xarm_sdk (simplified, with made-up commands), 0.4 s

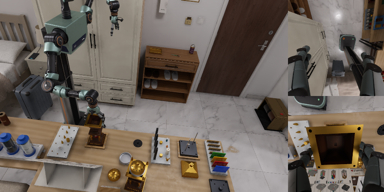R 457 -487 261, 0 0 -100, 98 18 0, 115, tips 0 -67 146, 12 65 147, -12 65 147. L 315 325 581, 0 0 -100, 0 -100 0, 126, tips 0 75 145, 12 -74 147, -12 -74 147. Base. Camera 938 -1327 1377, -12 73 -67, 97 24 9
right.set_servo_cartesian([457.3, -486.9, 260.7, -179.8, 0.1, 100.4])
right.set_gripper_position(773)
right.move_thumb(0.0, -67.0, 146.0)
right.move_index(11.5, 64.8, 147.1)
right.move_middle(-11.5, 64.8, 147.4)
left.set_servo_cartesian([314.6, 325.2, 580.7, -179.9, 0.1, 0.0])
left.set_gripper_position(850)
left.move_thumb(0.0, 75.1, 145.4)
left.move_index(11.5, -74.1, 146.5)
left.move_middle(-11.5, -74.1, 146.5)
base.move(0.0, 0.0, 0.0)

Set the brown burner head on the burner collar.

right.set_servo_cartesian([457.4, -486.2, 256.8, -180.3, 0.1, 100.5])
right.set_gripper_position(675)
right.move_thumb(0.0, -49.0, 148.5)
right.move_index(11.5, 49.1, 149.9)
right.move_middle(-11.5, 52.8, 149.4)
left.set_servo_cartesian([314.3, 325.4, 580.8, -180.0, 0.1, 0.0])
base.move(0.2, 0.0, 0.0)
